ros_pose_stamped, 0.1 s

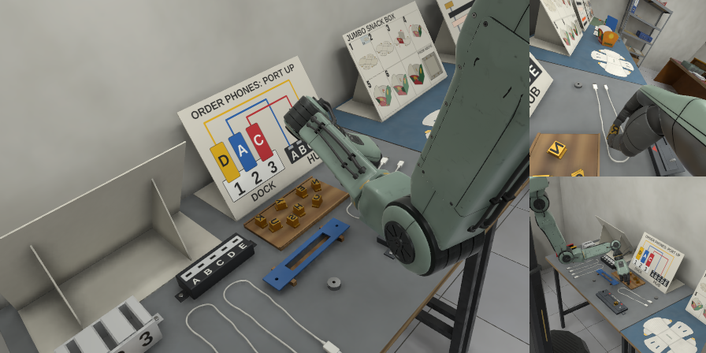R 412 -413 75, 15 -13 -98, -69 -73 0, 7, tips 20 37 148, 21 73 150, 8 54 76, -13 51 67. Base. Camera 115 357 660, 48 -68 -56, -86 -49 -14
pose: {position: {x: 0.4120, y: -0.4130, z: 0.0751}, orientation: {x: 0.925, y: -0.367, z: 0.093, w: 0.035}}
gripper: {position: 0.0072}
thumb: {thumb_x: 0.0195, thumb_y: 0.0374, thumb_z: 0.1484}
index: {index_x: 0.0210, index_y: 0.0734, index_z: 0.1502}
middle: {middle_x: 0.0085, middle_y: 0.0540, middle_z: 0.0760}
ring: {ring_x: -0.0134, ring_y: 0.0513, ring_z: 0.0671}
base: {forward: 0.0000, left: 0.0000, turn_left: 0.000}

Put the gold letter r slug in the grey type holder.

pose: {position: {x: 0.3870, y: -0.4164, z: 0.0752}, orientation: {x: 0.965, y: -0.239, z: 0.102, w: 0.020}}
gripper: {position: 0.0000}
thumb: {thumb_x: 0.0205, thumb_y: 0.0475, thumb_z: 0.1458}
index: {index_x: 0.0222, index_y: 0.0642, index_z: 0.1478}
middle: {middle_x: 0.0084, middle_y: 0.0535, middle_z: 0.0762}
ring: {ring_x: -0.0134, ring_y: 0.0511, ring_z: 0.0676}
base: {forward: -0.0001, left: 0.0000, turn_left: 0.000}
